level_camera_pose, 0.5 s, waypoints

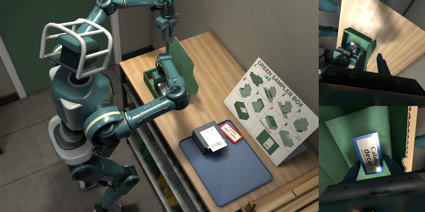R 64 1460 1180, 0 100 1, -90 1 -43, 72. L 79 1258 1343, 5 99 -13, 76 4 65, 30. Base. Camera 1490, 2 81 59, 100 -3 0
R516865545500600501410501457072 L520815586505599487576504565030 B500500500

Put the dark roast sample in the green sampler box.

R517846544501600501410501457067
